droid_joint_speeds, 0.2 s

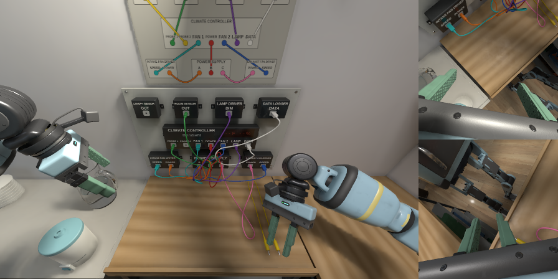R joints 77 47 -59 111 114 -104 -59, 329 -177 155, -61 31 -73, 70 64 -32, 29. L joints 85 59 -34 123 94 -103 3, 429 269 301, 21 -30 -93, -81 -58 0, 110. Torso joints 446. Base. Head 0 34. Camera 180 0 578, 83 0 -55, 0 -100 0

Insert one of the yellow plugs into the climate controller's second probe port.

[0.14, -0.03, -0.44, -0.07, -0.24, 0.02, -1.32, 0.73, -0.01, 0.00, 0.00, 0.00, -0.01, 0.01, 0.00, 0.00, 0.003, 0.000, 0.000, 0.00, 0.00, 0.00]
